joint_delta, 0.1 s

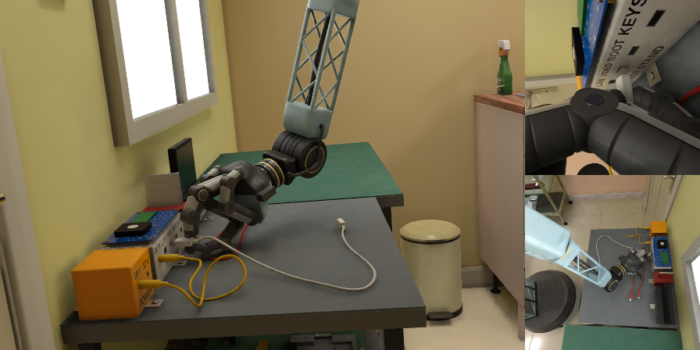R joints 22 79 0 84 128 60 15, 929 -141 858, 86 40 -32, -29 -12 -95, 4, tips 0 1 163, 30 -49 55, 0 28 178, -30 -50 53. Torso joints 679. Camera 1006 782 1126, -22 -96 -20, -97 24 -10

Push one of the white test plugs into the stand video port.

R499501501497501498501496t500509493i500540472m500483495r500542471
